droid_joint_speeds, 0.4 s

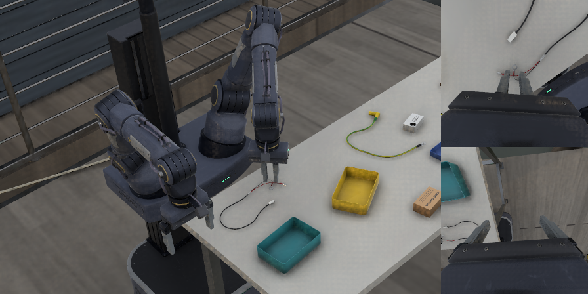R joints -3 31 -8 56 -16 92 -5, 545 -319 160, 0 0 -100, 0 -100 0, 110. L joints -23 27 7 102 -23 63 -8, 411 59 36, 0 0 -100, -78 -63 0, 20. Torso joints 386. Camera 1586 -902 1329, -66 45 -61, 62 77 -11

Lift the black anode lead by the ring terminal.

[0.00, 0.00, 0.00, 0.00, 0.00, 0.00, 0.00, 0.00, 0.02, 0.09, -0.02, 0.06, -0.04, -0.14, 0.00, 0.82, 0.000]
